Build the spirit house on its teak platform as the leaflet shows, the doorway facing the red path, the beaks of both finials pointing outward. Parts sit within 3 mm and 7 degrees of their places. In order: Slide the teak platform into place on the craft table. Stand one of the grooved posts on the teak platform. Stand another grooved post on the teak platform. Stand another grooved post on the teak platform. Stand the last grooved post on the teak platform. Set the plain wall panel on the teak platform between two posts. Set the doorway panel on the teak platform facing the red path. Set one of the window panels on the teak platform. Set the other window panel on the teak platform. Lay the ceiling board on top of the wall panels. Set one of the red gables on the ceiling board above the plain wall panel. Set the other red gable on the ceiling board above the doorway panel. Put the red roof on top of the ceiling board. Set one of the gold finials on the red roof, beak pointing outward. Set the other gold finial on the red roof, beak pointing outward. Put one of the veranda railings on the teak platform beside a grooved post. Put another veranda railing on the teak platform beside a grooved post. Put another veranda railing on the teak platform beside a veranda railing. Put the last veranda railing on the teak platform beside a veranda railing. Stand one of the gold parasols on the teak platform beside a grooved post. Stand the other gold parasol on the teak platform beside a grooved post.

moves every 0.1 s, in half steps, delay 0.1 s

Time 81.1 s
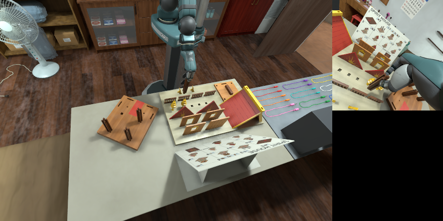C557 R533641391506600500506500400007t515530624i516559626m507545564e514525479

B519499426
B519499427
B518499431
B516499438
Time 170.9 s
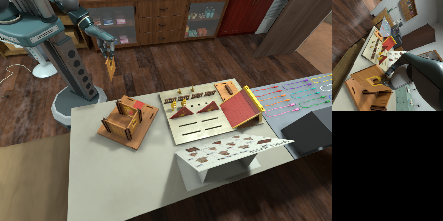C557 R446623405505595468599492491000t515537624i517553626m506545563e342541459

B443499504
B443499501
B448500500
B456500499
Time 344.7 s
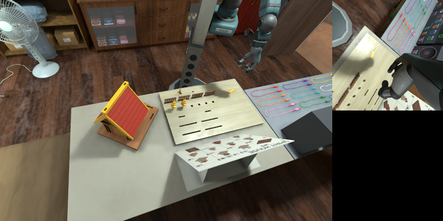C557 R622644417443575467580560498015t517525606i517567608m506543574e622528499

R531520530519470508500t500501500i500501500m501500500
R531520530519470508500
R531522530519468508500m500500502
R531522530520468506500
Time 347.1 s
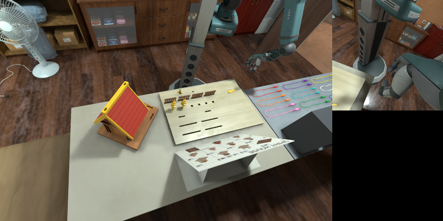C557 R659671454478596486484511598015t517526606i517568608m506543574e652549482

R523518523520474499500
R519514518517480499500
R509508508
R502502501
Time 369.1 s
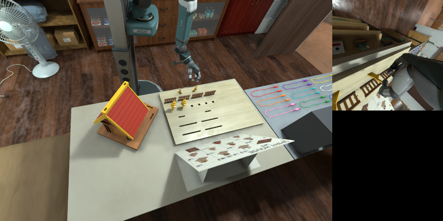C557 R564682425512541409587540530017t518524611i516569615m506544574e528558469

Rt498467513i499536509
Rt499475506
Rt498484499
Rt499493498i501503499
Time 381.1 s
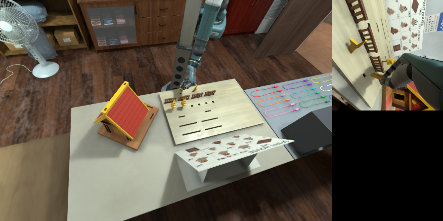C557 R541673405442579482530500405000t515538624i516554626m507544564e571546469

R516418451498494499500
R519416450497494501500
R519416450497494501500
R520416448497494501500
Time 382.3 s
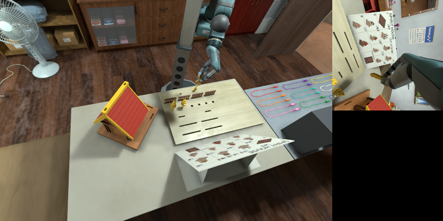C557 R552621373445579472541496409000t515538624i516554626m507544564e583530485

R503480488
R502496497
hold
hold
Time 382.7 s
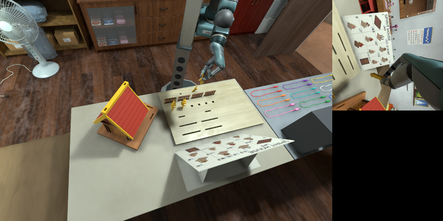C557 R552618371445578470541495409000t515538624i516554626m507544564e584530485

R513494487500496500500
R529486474500494500500
R545482461501492498500
R554476452501490498500
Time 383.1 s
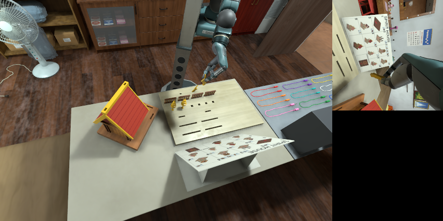C557 R556617367446578469544495410000t515538624i516554626m507544564e585531483

R560472446500488500500
R565474445500488500500
R560474449499490497500
R553478456499492497500
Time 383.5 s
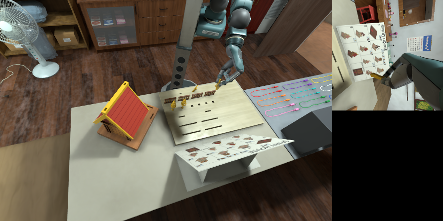C557 R571610354450579465552495415000t515538624i516554626m507544564e588535477

R542484466500494500500
R528488476500494500500
R518494488
R507498497
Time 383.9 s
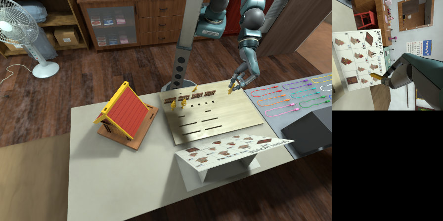C557 R577608349451579463555495417000t515538624i516554626m507544564e590537474

hold
hold
B499500501
B495500510
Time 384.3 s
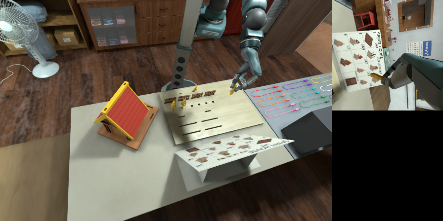C557 R577608349451579463555495417000t515538624i516554626m507544564e590537474

B486500526
R499498502 B477499544
R499498502 B471498557
B468498562
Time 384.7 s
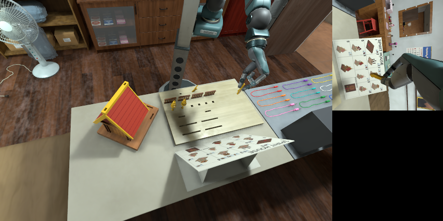C557 R593607352458579456567495426000t515538624i516554626m507544564e588537477

B468498560
B471499553
B477499541
B487500526
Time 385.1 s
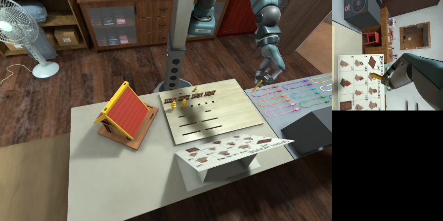C557 R606607357464579451576495435000t515538624i516554626m507544564e584537481

R503500499 B495500509
R501500498 B496500500
B492500498
B485500499
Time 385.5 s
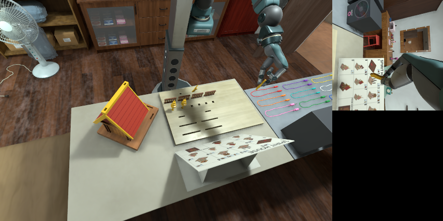C557 R607607357464579450577495437000t515538624i516554626m507544564e582537481

R497500501 B479500500
B474500501
B470500501
B465500501
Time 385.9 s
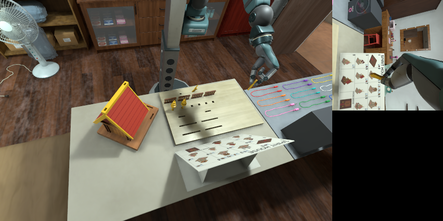C557 R596608356464579450577495437000t515538624i516554626m507544564e571537480

B460500501
B455500501
B451500501
B447500501
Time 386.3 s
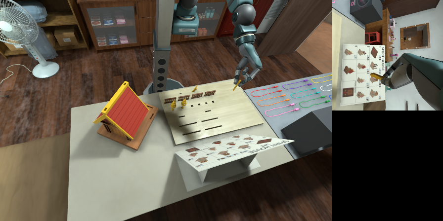C557 R577608354464579450577495437000t515538624i516554626m507544564e552537478

B444500501
B440500501
B437500501
Rt502507498m500501500 B434500501
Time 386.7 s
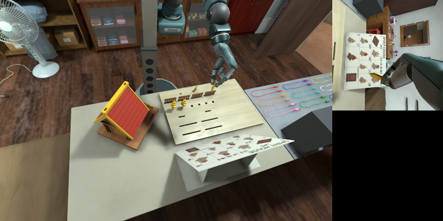C557 R548608352465579450578495437000t515538624i516554626m507544564e526537475

B432500501
B430500502
B429500502
B427500501
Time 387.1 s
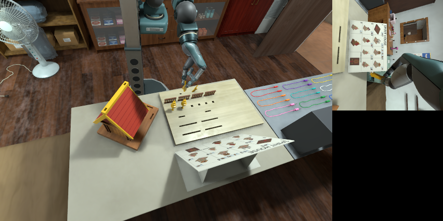C557 R522608349465579450578495437000t516538624i516554626m507545564e496537472

B427500501
B427500501
B427499502
B427499502
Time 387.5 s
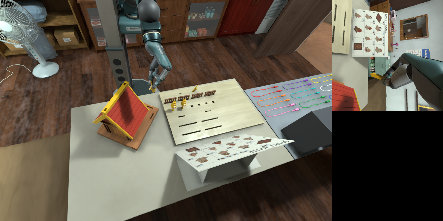C557 R487608346465579450578495438000t516538624i516554626m507545564e464537469

B428500500
B429500499
B431500501
B434500501
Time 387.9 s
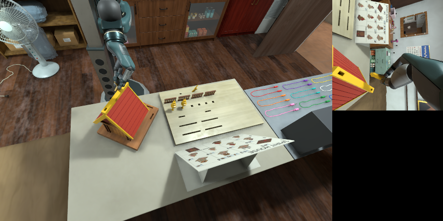C557 R456608342465579450578495438000t516538624i516554626m507545564e433537466

B436500501
B438500501
B442500501
B446500501
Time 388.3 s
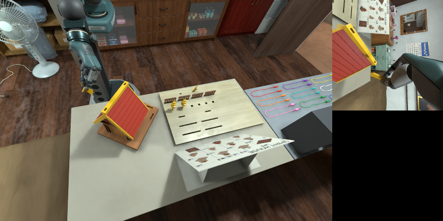C557 R432607340466579450578495438000t516538624i516554626m507545564e406537463

B449500501
B453500501
B458500501
B463500501
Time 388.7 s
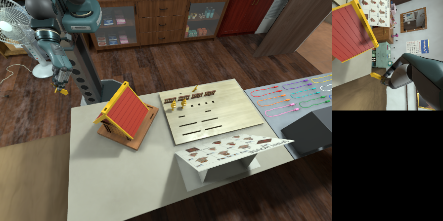C557 R412607337466579450579495438000t516538624i516554626m507545564e385537460

B467500500
B472500500
B477500500
B483500501
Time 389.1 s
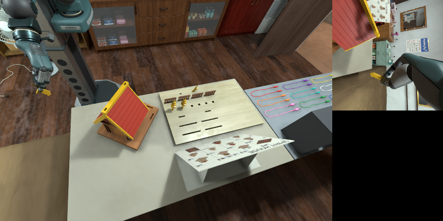C557 R400607336466579450579495438000t516538624i516554626m507545564e373537459

B488500500
B493500500
hold
hold
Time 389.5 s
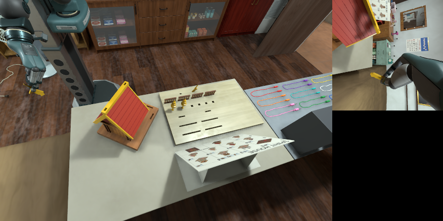C557 R397608336466579450579495439000t516538624i516554626m507545564e369537458

hold
R523498498500496500500
R548496493500492500500
R573496491500490500500
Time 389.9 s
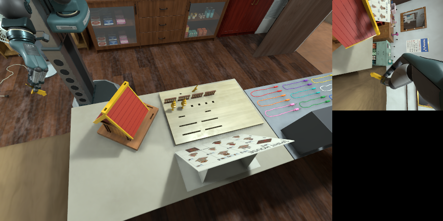C557 R404607335467579448581495442000t516538624i516554626m507545564e371538458

R589498489500488500500
R597496488500486500500
R601494488500486500500
R603494489500486500500
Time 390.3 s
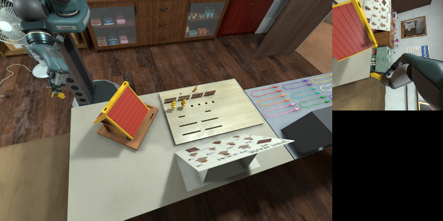C557 R425606332473579446586496450000t516538624i516554626m507545564e379545453

R603494489500486500500
R604494488498486499500
R603496489498488499500
R598498490500488500500
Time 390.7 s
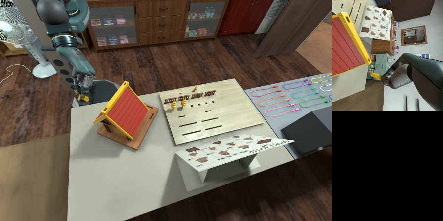C557 R444605329477579444590496458000t516538624i516554626m507545564e388556447

R589500489500490500500
R563510492498494499500
R537518496498496499500
R516512501
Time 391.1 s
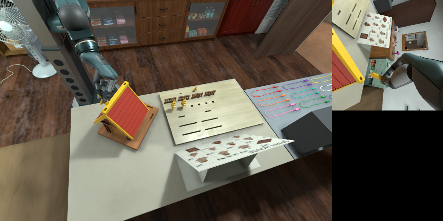C557 R458607327480580443593496463000t516538624i516554626m507545564e396572441

R504504501
hold
R500500500
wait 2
R481506499
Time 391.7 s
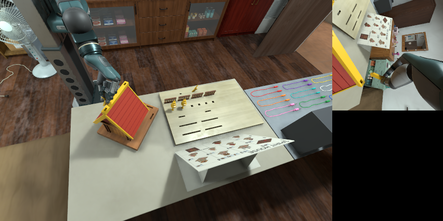C557 R459608327481579442593496463000t516538624i516554626m507545564e396573442

R464514500497502501500
R470518502497502501500
R484522502
R496518499
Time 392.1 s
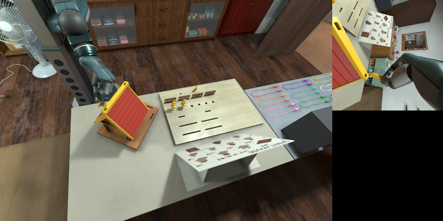C557 R453612327479578441592496462000t516538624i516554626m507545564e393565443

hold
hold
hold
hold
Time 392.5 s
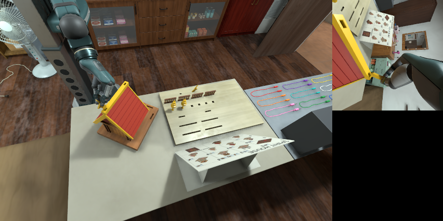C557 R453613327479578442592496462000t516538624i516554626m507545564e393565443

Rt500506498i501492497
hold
hold
R498500499
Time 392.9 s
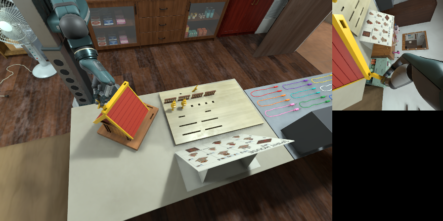C557 R453613327479579442592496462000t515537624i516554625m507545564e393565443

hold
hold
hold
R500504500
R500510500
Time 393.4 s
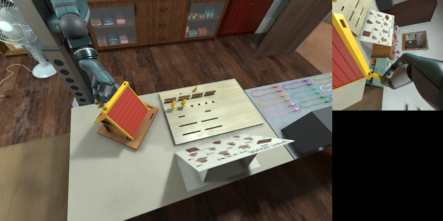C557 R453613327479578442592496462000t515537624i516554625m507545564e393565443

R500512500499502497500
R500512500
R500512500
R500514500
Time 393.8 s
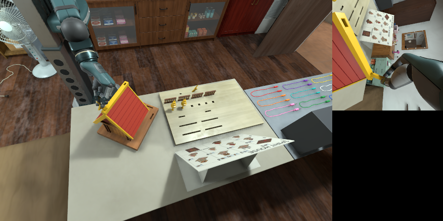C557 R453616327480579442592494461000t515537624i516554625m507545564e393566443

R500512500
hold
hold
hold
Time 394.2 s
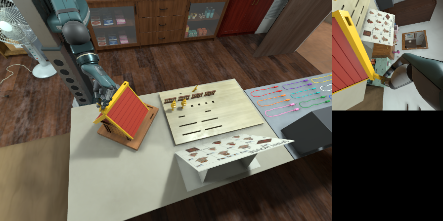C557 R453617327480579442592494461000t515537624i516554625m507545564e393566443

Rt502507498
hold
hold
Rt501504499i501496499
Rt499500500i500499500
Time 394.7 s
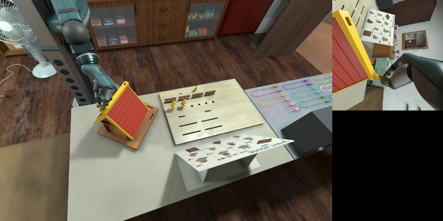C557 R453617327480579442592495461000t515537624i516554625m507545564e393566443

Rt500498500i500502500
Rt500496500i499504500
Rt501492500i499509500m500500502
Ri499509500m500498504
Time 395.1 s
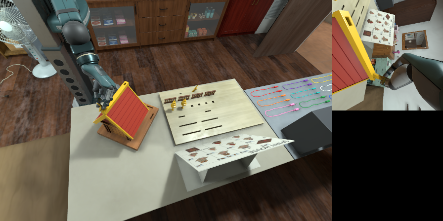C557 R453618327480579442592495461006t515532624i516560626m507545565e393566443

Rt500496500i499506500m500499503
Rm500498505
Rt500501500m500498504
Rm500498504
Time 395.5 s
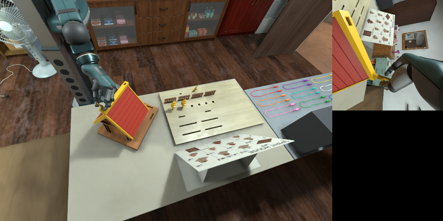C557 R453618327480579442592495461009t515529624i515564626m507542570e393566443

R500490500m500500502
R500472500m500501502
R499460502
R499456502
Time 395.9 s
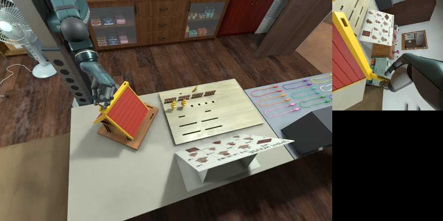C557 R453612327480579442592494461008t515530624i515564626m507542572e393565444

R496458502m499501502
R489458505
R467476517499502502500
R439508534
